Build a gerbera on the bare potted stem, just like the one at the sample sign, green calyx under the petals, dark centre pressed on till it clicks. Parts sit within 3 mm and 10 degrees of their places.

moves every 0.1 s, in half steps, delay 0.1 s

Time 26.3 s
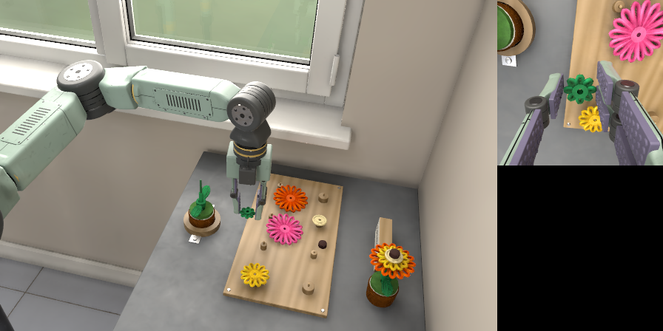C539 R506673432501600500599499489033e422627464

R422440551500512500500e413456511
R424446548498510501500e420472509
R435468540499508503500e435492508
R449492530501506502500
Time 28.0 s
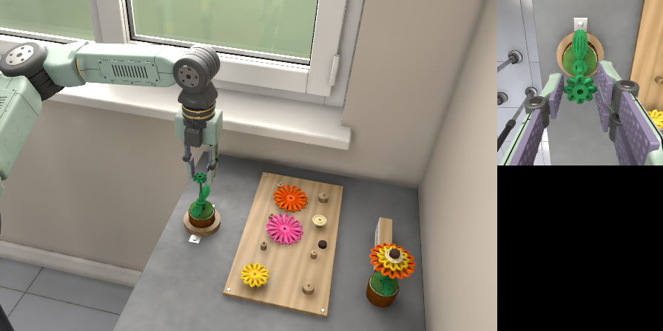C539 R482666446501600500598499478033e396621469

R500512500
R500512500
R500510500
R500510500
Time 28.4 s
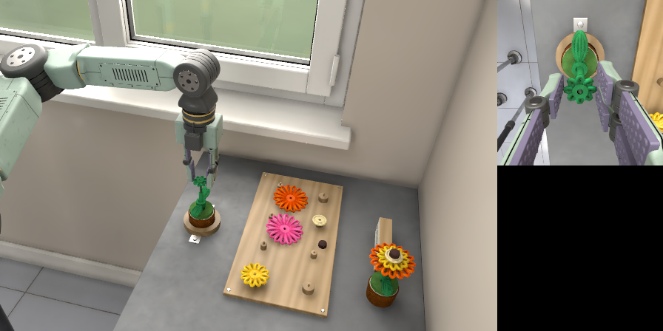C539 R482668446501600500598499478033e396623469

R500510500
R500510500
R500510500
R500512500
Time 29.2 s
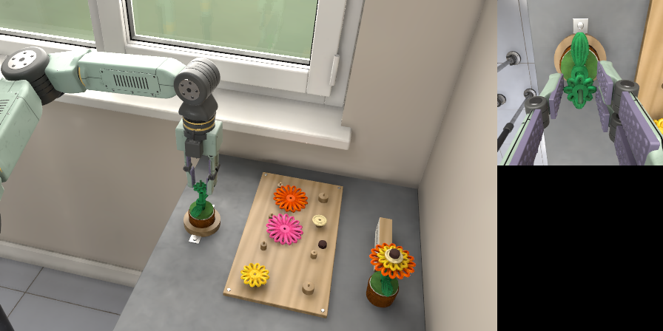C539 R482672446501600500598499478033e395625469

R500510500
R500508500
hold
R500502500500500500513
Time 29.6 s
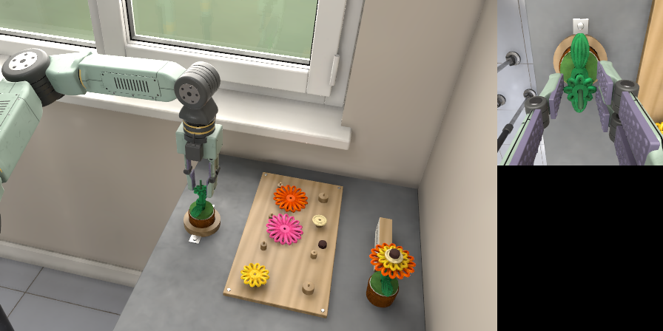C539 R482674447501600500598500478033e395626470

hold
hold
hold
hold
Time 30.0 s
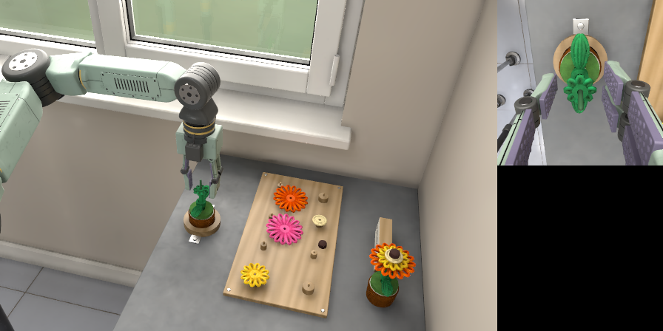C539 R482674447500600500598500478046e395626470

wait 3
R502482499
R504466501
R514452504503494501500
R529448509507488502540
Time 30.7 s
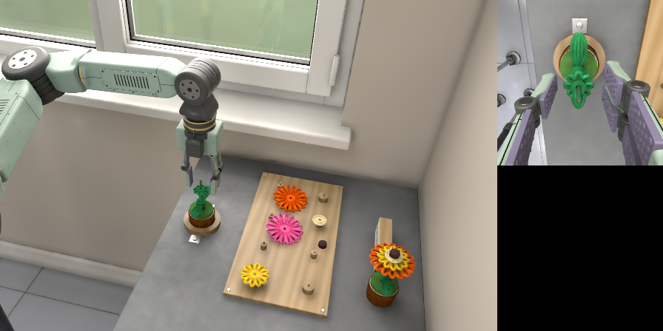C539 R483671446501600500598499478046e396624469

R553462518513480502540
R572484525518472502540
R584508528518466502540e585482477
R586520529520464502539e593496474
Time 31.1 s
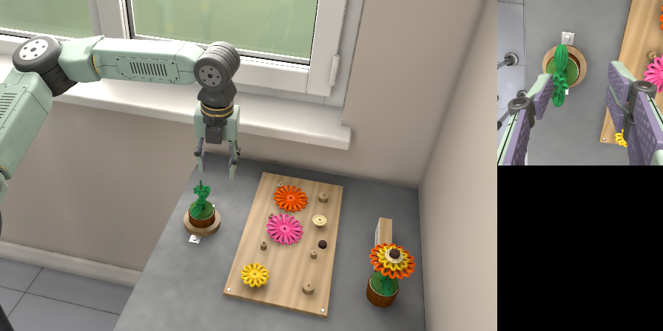C539 R493663450498600508600502492058e407616466

R586526529522464501500
R588528528522466503500
R586528529522466503500
R586528529522466501500
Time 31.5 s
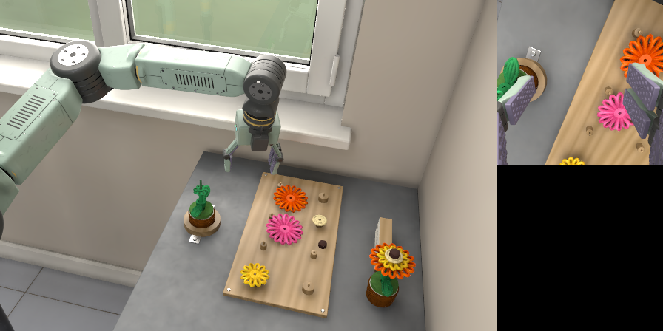C539 R511668456492598520598504518093e427616459

R582536528522468501500
R579546527520468502500
R560558519515476501500
R538564512513486500500
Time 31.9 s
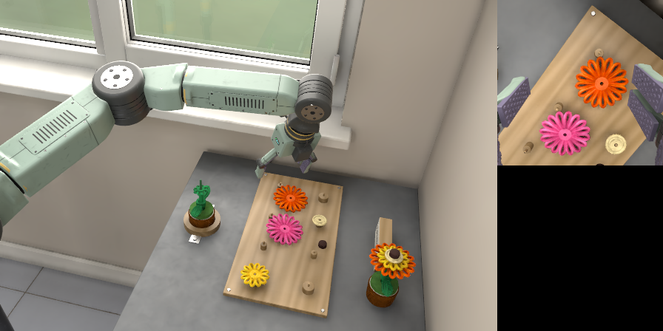C539 R529675462483594530591503542097e449621446

R520556508508494497500
R510544505
R501524504
R498510501500500500500
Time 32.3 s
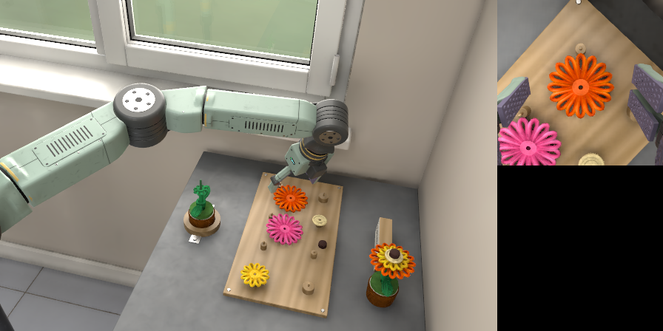C539 R534686463481592534587500549097e455627441

hold
hold
R502512499
R502524499
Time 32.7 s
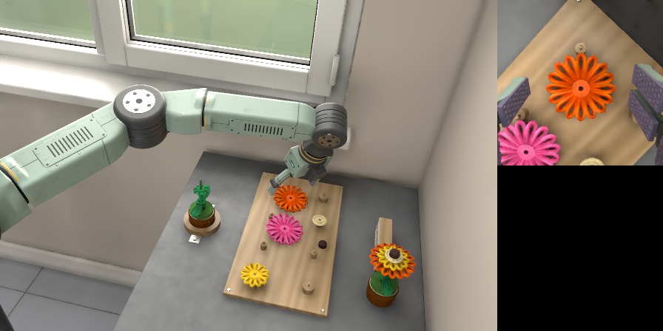C539 R534687463481592534587500549097e455628441

R500532500
R500530500
R500526500
R500522500
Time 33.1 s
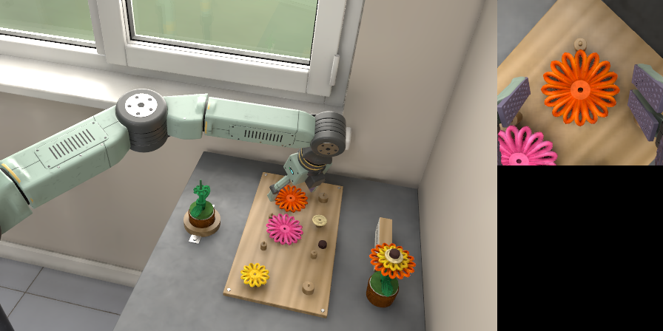C539 R534693464481592534587500549097e456631441

R500512500
hold
R500500500
R500500500500500500484
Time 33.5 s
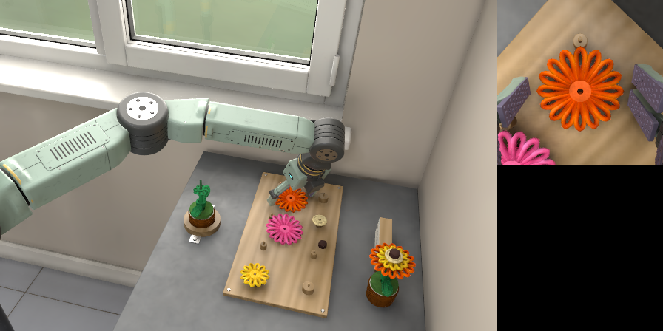C539 R534696463481592534587500549097e456632442

hold
hold
hold
hold
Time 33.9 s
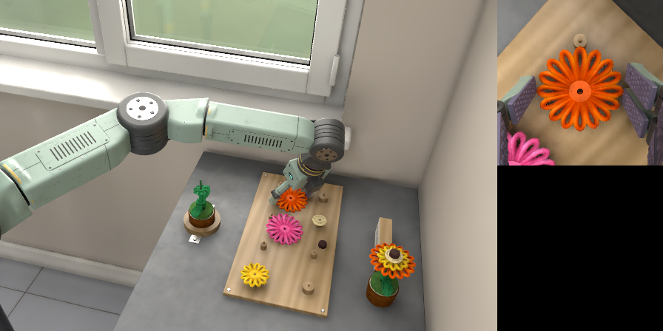C539 R534696463481592534587500549085e456632442

hold
R500500500500500500495
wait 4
R500486500
R497470499
R490452497
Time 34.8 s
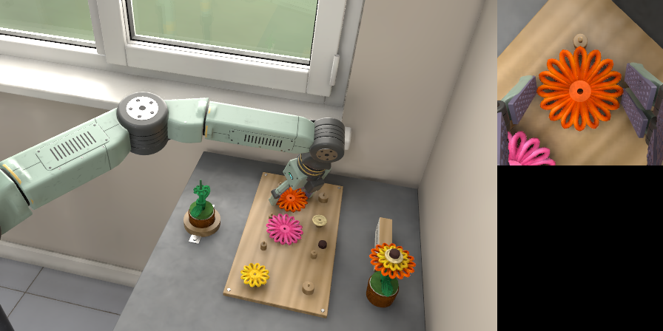C539 R534695463481592534587500549085e456632442

R476442493
R452438485497498499500
R428440476493498498500
R416446472492496496500
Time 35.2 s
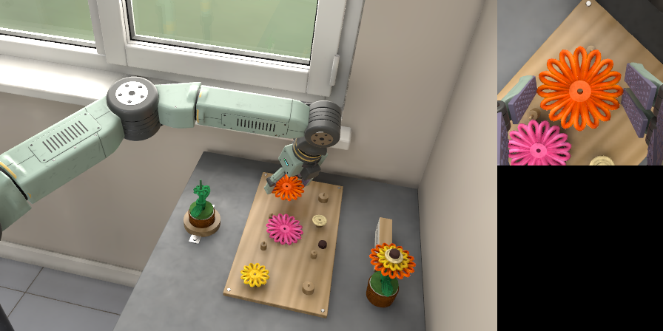C539 R529684462482592534587500549085e450624446

R411448470492496496500
R414452471491496499500
R414452471491498499500e425472533
R413450469493496498500e423474527
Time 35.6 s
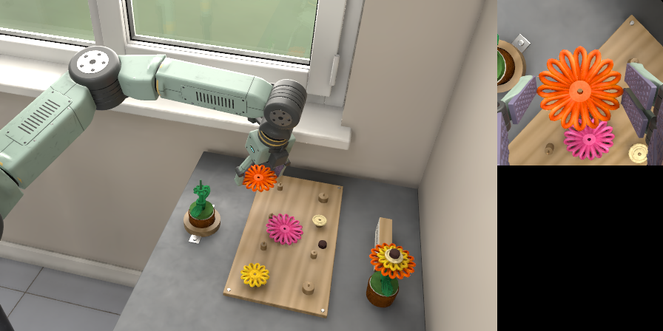C539 R511673456485594530586498550085e432615456

R414450471493496498500
R412450472493496498500
R416456472493498498500
R432478475494498500500
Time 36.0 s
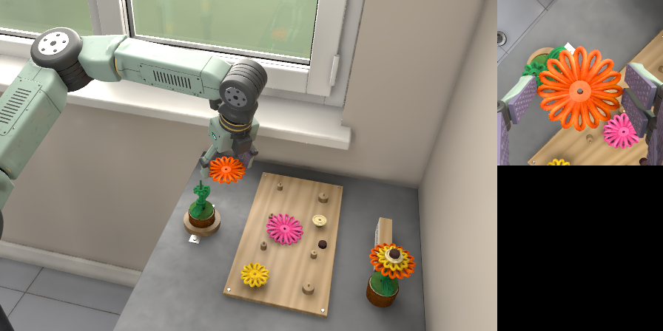C539 R493662449487596525585498552085e414609461

R452502483494498502500
R473520490496498501500
R490524495
R497518499
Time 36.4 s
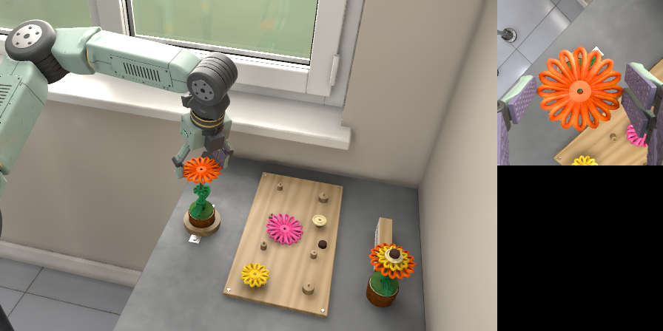C539 R482661446487597522585499553085e405608463

hold
hold
hold
R500502500
R500506500
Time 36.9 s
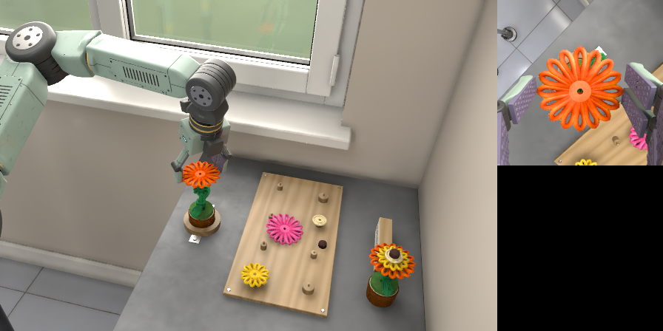C539 R481663445487597522585499553085e404609463

R500510500
R500512500
R500512500
R500510500
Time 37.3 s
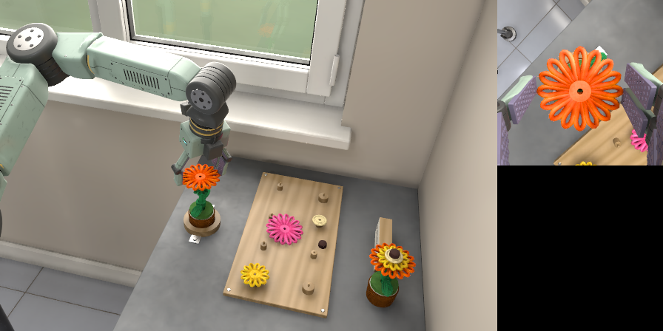C539 R481665445487597522585499553085e405609464

R500510500
R500510500
R500510500
R500510500
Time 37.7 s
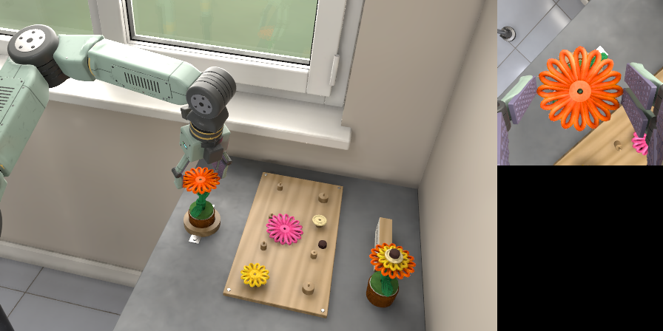C539 R481667445487597522585499553085e405610464

R500510500
R500510500
R500510500
R500510500
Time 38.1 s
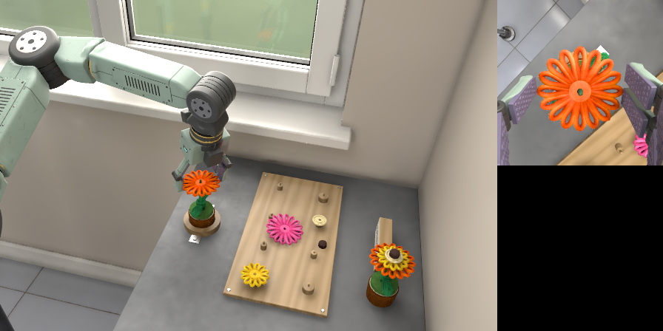C539 R481669445487597522585499553085e405611464

R500512500
R500512500
R500508500
hold
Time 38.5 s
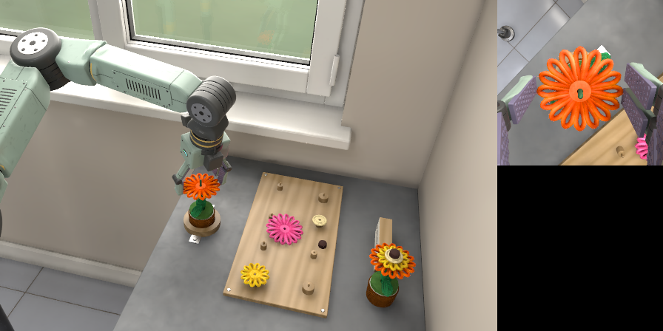C539 R481672445487597522585499553085e405612465

R500500500500500500511
hold
hold
hold
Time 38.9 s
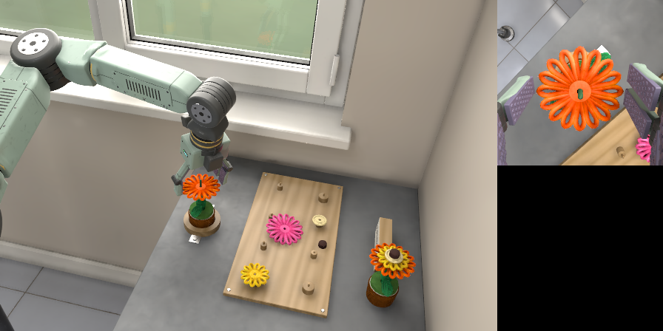C539 R481672445487597522585499553093e405612465

hold
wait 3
R502486499
R504472494498500501475e504496499
R517472475495500498500
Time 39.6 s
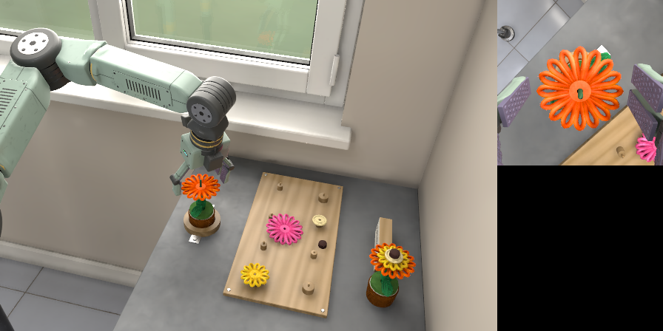C539 R481671445487597522585499553096e405612465

R533488455492500496500
R548508432492502494500
R557526421489500493500
R561534415487500492500
